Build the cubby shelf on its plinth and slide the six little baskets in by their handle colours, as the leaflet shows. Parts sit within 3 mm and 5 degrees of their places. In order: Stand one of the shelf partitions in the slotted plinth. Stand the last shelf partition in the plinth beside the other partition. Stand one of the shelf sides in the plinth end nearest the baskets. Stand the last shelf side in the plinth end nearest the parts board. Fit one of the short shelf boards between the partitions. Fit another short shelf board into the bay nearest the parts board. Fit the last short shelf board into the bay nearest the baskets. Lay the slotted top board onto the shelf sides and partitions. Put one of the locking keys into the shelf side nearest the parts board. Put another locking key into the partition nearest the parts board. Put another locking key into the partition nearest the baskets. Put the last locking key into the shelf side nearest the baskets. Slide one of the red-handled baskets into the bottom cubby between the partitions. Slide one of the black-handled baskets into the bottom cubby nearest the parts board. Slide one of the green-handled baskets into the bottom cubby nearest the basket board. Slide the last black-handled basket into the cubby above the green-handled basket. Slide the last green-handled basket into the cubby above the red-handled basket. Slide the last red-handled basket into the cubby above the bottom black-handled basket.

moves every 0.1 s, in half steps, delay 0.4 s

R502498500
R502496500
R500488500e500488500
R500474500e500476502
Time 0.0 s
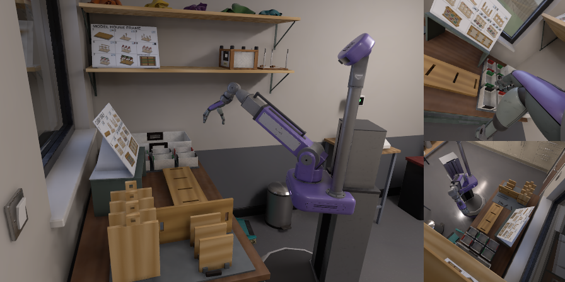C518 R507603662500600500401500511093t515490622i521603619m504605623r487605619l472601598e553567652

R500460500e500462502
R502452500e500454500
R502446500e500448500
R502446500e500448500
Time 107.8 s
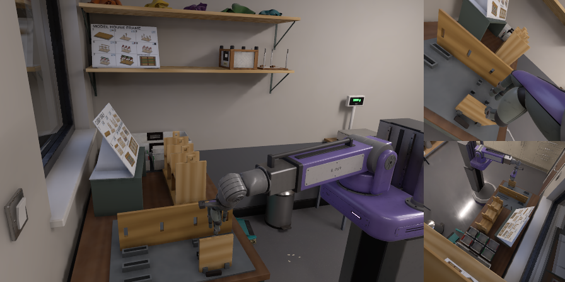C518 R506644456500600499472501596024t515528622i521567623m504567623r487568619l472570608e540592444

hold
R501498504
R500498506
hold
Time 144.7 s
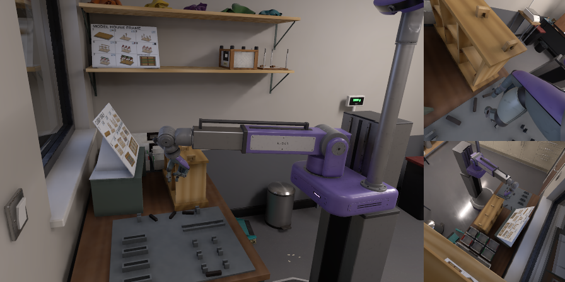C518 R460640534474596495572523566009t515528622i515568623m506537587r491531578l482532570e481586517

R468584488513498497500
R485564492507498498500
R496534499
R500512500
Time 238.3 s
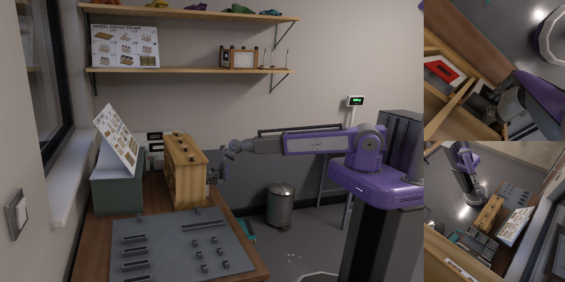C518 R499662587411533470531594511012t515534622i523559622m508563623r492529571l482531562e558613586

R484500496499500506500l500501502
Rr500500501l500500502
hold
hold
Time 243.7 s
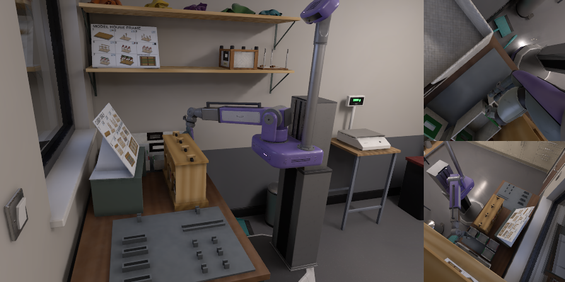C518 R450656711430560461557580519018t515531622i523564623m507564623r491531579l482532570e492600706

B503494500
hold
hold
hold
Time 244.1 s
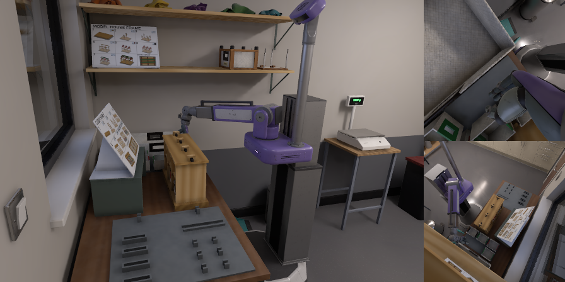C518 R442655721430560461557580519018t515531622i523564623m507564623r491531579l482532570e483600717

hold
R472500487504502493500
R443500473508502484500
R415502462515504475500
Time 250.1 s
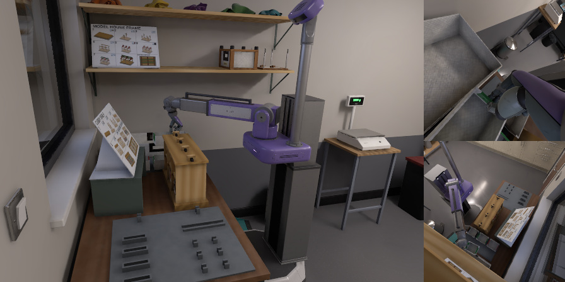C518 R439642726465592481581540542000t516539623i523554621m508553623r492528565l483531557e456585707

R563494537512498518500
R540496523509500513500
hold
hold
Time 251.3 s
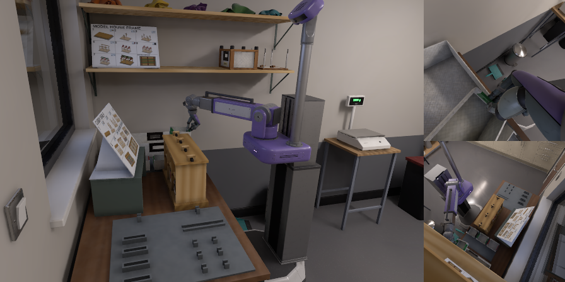C518 R464640743453588487573546550000t516539622i523554621m508553623r492529565l483531556e489584717

hold
B499502500
B496509500
B492519500
B488530500
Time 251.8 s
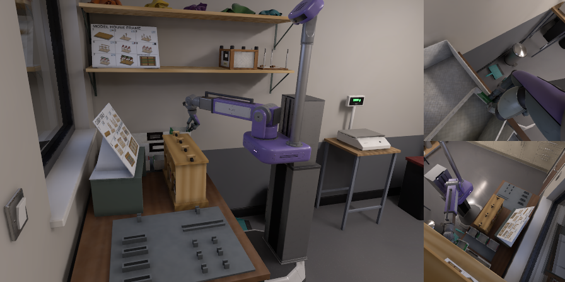C518 R464640743453588487573546550000t516539622i523554621m508553623r492529565l483531556e489584717

B484539501
B480546501
Rt500519492i499496499m497487493 B477552501
B476557500
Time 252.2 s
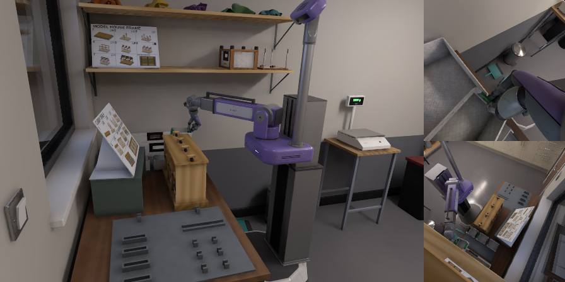C518 R467641738454588487573546550000t516539622i523554621m508553623r492529565l483531556e491584713

B475561500
B474562501
B474561501
B475558501
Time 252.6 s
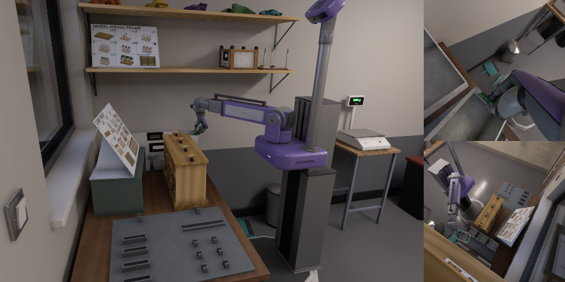C518 R481640721454588487573546550000t515539623i523554621m507553623r492529565l483531556e504584697

B477555501
B479549501
B482541500
B486532500
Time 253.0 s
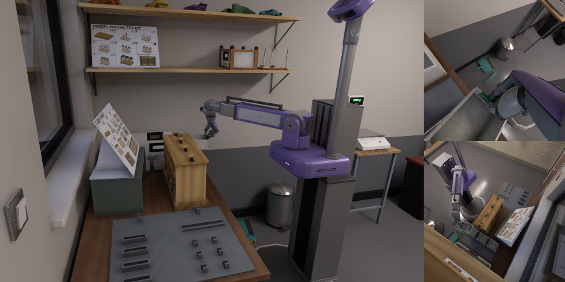C518 R498640698454588487573546551000t515539623i523554621m507553623r492529565l483531556e521584675

B491523500
B495514500
hold
hold
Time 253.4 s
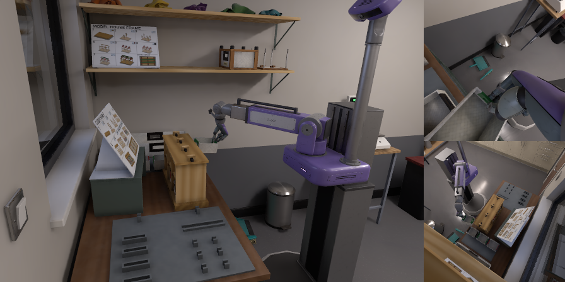C518 R512640681453587487573546551000t515539623i523554621m507553623r492529565l483531556e535584657

hold
hold
hold
R498518483500504500500
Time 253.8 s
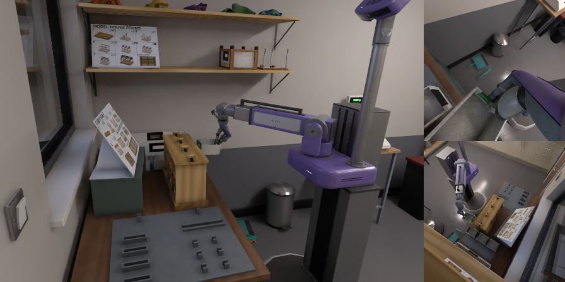C518 R515640677453588487573546551000t515539623i523554621m507553623r492529565l483531556e539584651

R496538466500508500500
R493558449500512500500
R491568440499516498500
R488570441496514491500
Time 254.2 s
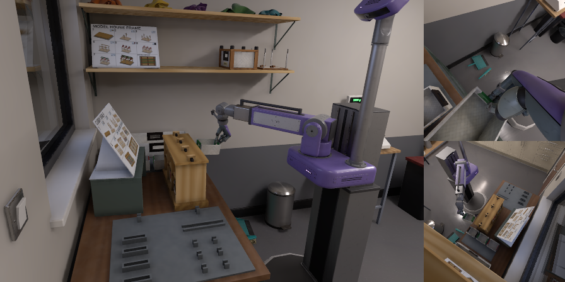C518 R514640677454588487573546551000t515539623i523554621m507553623r492529565l483531556e539584651

R486560451492508482500
R482540464490504481500
R481522479492502483500
R490508491
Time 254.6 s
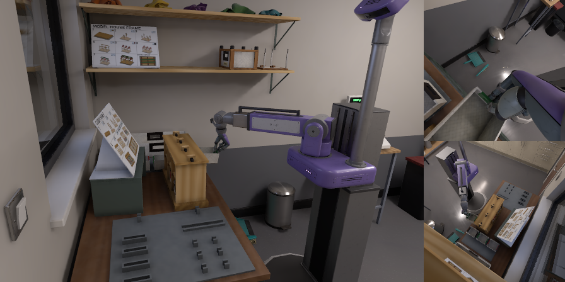C518 R513653667454588491578545543000t515539623i523554621m507552623r492529565l483531556e537593643

R497502495
hold
hold
hold
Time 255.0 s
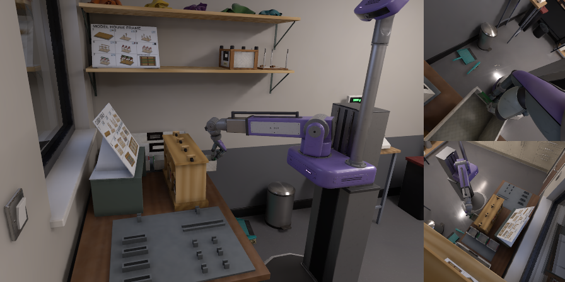C518 R509661660465593488584537539000t515539623i523554621m507552623r492529565l483531556e528601640

R482500497t499518492
R461504492498498500500
R444506486498498501500
R438506484499498504500
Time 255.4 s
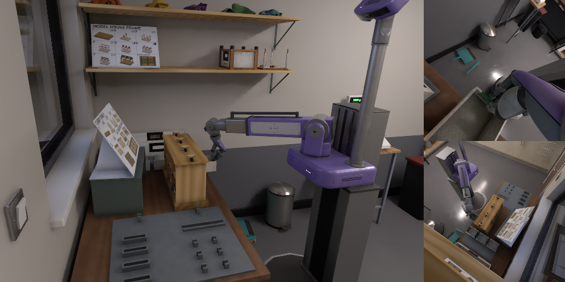C518 R509661660465593487584537539000t515539623i523554621m507552623r492529565l483531556e527601640

R435504481499500506500
R440504483
R458508487499500504500
R477510494
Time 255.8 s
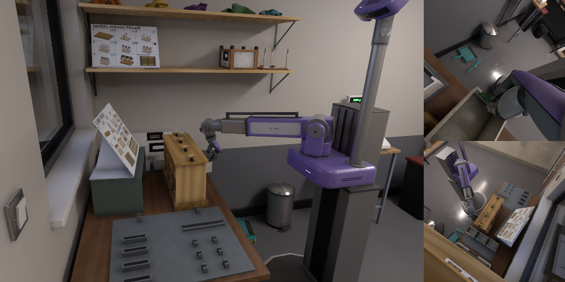C518 R501662658465593486584538539000t515539623i523554621m507552623r492529565l483531556e520602639

R492508498
hold
hold
hold
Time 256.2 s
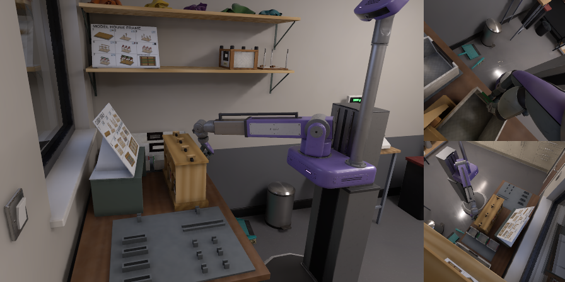C518 R490664655463592486583540539000t515539623i523554621m507552623r492529565l483531556e510604637

hold
hold
R502496500
hold
hold
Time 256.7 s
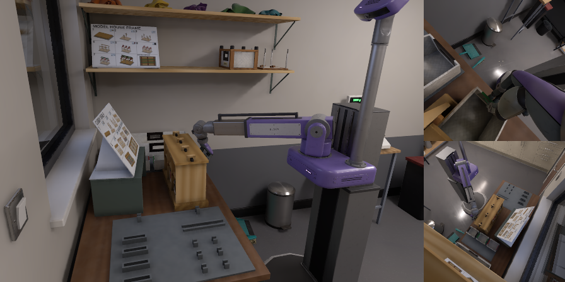C518 R490665655462592486583540539000t515539623i523554621m507552623r492529565l483531556e510605637

hold
Rt499509497i500498500m499493497
Rt501500500i500501500m500499500r500500499
Rt500499500m500501500r500500499
Rr499500500
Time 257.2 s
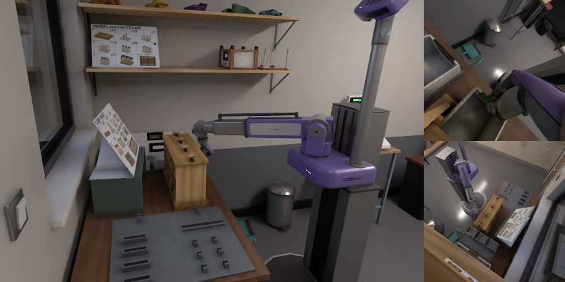C518 R490665655462592486583540539000t515539623i523554621m507552623r492529565l483531556e510604637

Rt499500499i500501500m500501499r499500500
Rt499500499i500502500m500501499r500500499
Rt499496499i500505501m500506500r500500501l500500501
Rt500495499i500506501m500508500r500500503l499500505
Rt500496500r500499506l500499507
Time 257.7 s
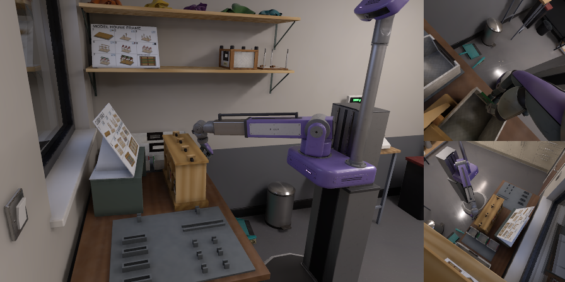C518 R490665655462591486583540539004t515536623i523555621m507554623r492529565l483531557e510604637

Rt500499500m499503500r499502508l500501509
R500496500497504503500t500501500i501500500r499502506l500501505
R500492498493510511500i501500500r499502505l500501503
R499490498489512520500r500501503l500501502
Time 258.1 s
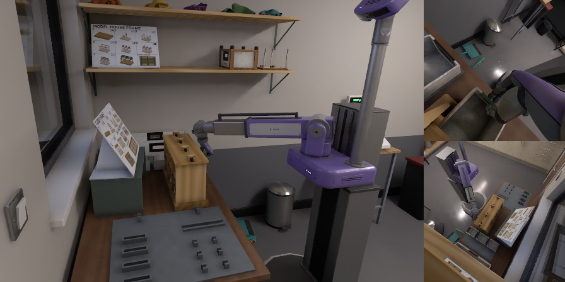C518 R490665655462591486583540539011t515533622i523560622m507559623r492529566l483530558e510604637

R497490495487512528500r500501503l500501502
R495492497485508533500l500501505
R495496497486504538500l500501504
R492500498486502540500
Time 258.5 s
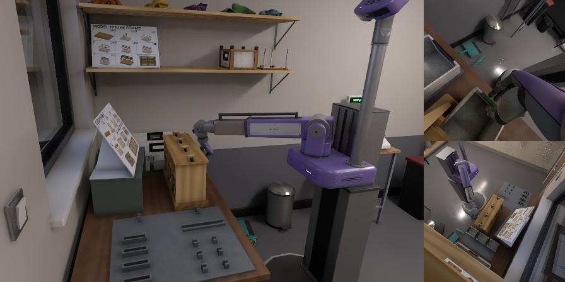C518 R489664655459590485583544536015t515532622i524562622m506562623r491530575l482531566e511604638

R490500498486500540500
R488500497488500540500
R488500497488500540500
R484502496488500538500
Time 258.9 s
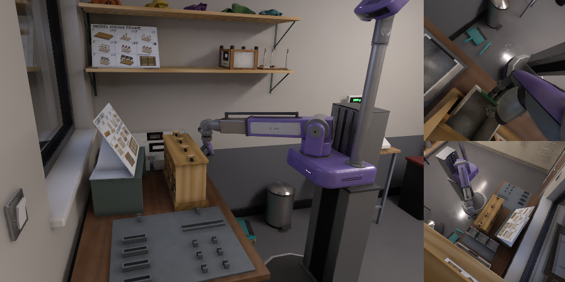C518 R487662654440577479573564525015t515533622i524562623m506562623r491531578l482532570e521603641

R483502496488500538500
R479504493488500538500
R475504492489498536500
R475504494491498529500
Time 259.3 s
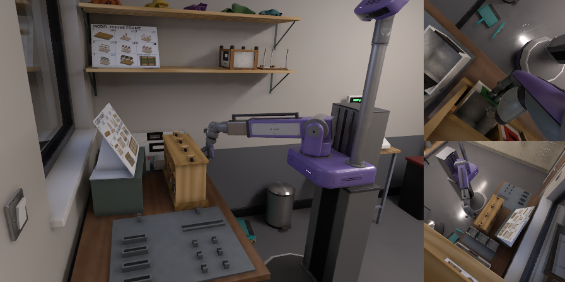C518 R484662653421555473552584518015t515533622i524562623m506562623r491532578l482532570e531607644

R477502494493500519500
R481502493495500513500
R481500493498500510500
R485500494499500506500
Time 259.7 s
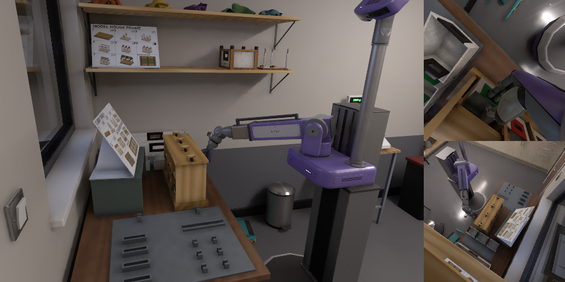C518 R479662651410530469528595510015t515533622i524562623m506562623r491532578l482532570e538614646

R490500498
hold
hold
hold
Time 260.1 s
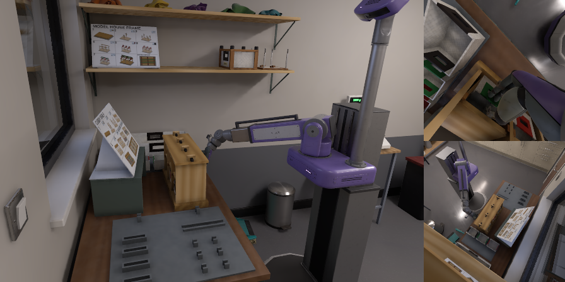C518 R475662650407518468517598506015t515533622i524562623m506562623r491532578l482532570e537619647

R527498507
R554498516500500498500t500498500i500502500m500502500
R562494530502500490500
R551492542507498481500
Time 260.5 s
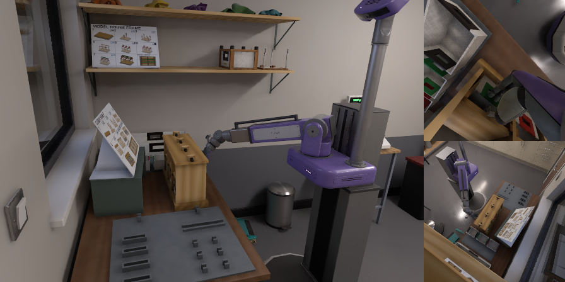C518 R473662650407517468516598506014t515533622i524562623m506562623r491532578l482532570e536619647

R528490553509498473500
R507486560513498466500
R496486565514500462500
R492486564514500462500
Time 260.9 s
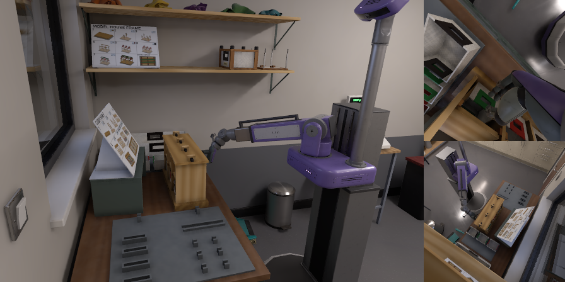C518 R483662654408522468521598507018t515531622i524564623m506564623r491532578l482532570e543618649

R490486563514500462500
R489486559514500462500
R488488557514502462500
R486488556514502462500
